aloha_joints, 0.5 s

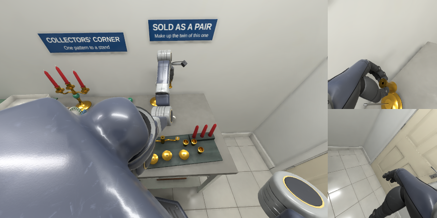R joints -26 73 86 123 -39 -103 -86, 398 -338 192, 0 0 -100, 100 0 0, 96, tips 15 -12 123, 21 106 124, 4 106 125, -13 107 122, -28 104 102. L joints 39 58 12 63 -7 -83 -7, 522 629 207, 1 0 -100, -72 -69 -1, 13, tips 15 -31 124, 24 -59 126, 6 -59 125, -10 -41 57, -21 -40 52. Torso joints 621. Base. Head 55 46. Camera 80 68 663, 39 57 -72, 82 -57 0
[0.683, 1.020, 0.213, 1.094, -0.119, -1.445, -0.121, 0.14, 0.015, -0.031, 0.124, 0.024, -0.059, 0.126, 0.006, -0.059, 0.125, -0.010, -0.041, 0.057, -0.021, -0.040, 0.052, -0.458, 1.266, 1.504, 2.153, -0.685, -1.800, -1.507, 1.00, 0.015, -0.012, 0.123, 0.021, 0.106, 0.124, 0.004, 0.106, 0.125, -0.013, 0.107, 0.122, -0.028, 0.104, 0.102, 0.621, 0.000, 0.000, 0.000, 0.963, 0.804]

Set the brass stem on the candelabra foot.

[0.800, 1.137, 0.227, 1.091, -0.209, -1.559, -0.064, 0.00, 0.016, -0.041, 0.121, 0.023, -0.053, 0.124, 0.006, -0.054, 0.123, -0.011, -0.042, 0.056, -0.022, -0.042, 0.050, -0.457, 1.266, 1.505, 2.152, -0.684, -1.800, -1.507, 1.00, 0.015, -0.012, 0.123, 0.021, 0.106, 0.124, 0.004, 0.106, 0.125, -0.013, 0.107, 0.122, -0.028, 0.104, 0.102, 0.621, 0.000, 0.000, 0.000, 0.962, 0.804]
